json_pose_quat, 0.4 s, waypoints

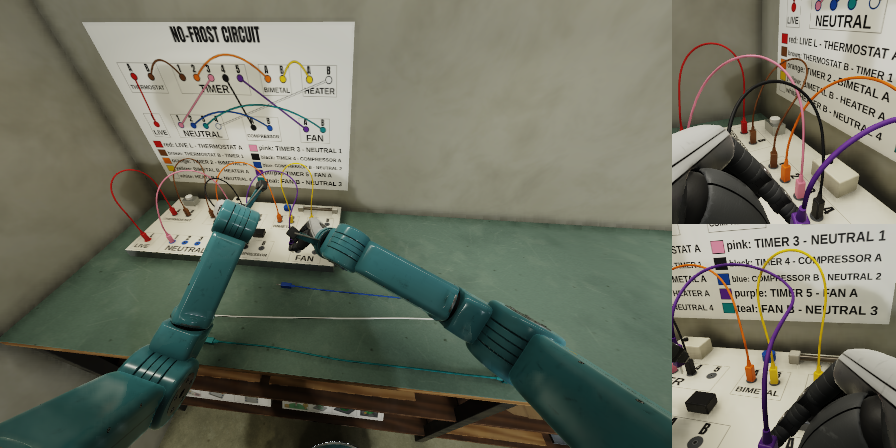R 531 153 103, 6 70 -71, 100 -8 1, 1, tips 15 36 124, 16 59 126, 7 45 63. L 611 304 127, 70 -10 -71, -20 -98 -6, 0, tips 14 -36 125, 16 -57 126, 7 -45 63. Base. Camera 147 8 525, 74 7 -66, 10 -100 0
{"right": {"position": [0.531, 0.153, 0.103], "rotation": [0.254, -0.680, -0.627, -0.281], "gripper": 0.001, "thumb": [0.015, 0.036, 0.124], "index": [0.016, 0.059, 0.126], "middle": [0.007, 0.045, 0.063]}, "left": {"position": [0.611, 0.304, 0.127], "rotation": [0.011, 0.919, -0.105, 0.380], "gripper": 0.000, "thumb": [0.014, -0.036, 0.125], "index": [0.016, -0.057, 0.126], "middle": [0.007, -0.045, 0.063]}, "base": [0.000, 0.000, 0.000]}

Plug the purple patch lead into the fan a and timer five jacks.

{"right": {"position": [0.557, 0.153, 0.086], "rotation": [0.253, -0.680, -0.627, -0.282], "thumb": [0.016, 0.041, 0.123], "index": [0.017, 0.053, 0.124], "middle": [0.007, 0.045, 0.064]}, "left": {"position": [0.663, 0.314, 0.097], "rotation": [-0.038, 0.925, 0.011, 0.377], "thumb": [0.017, -0.052, 0.120], "index": [0.019, -0.042, 0.120]}}
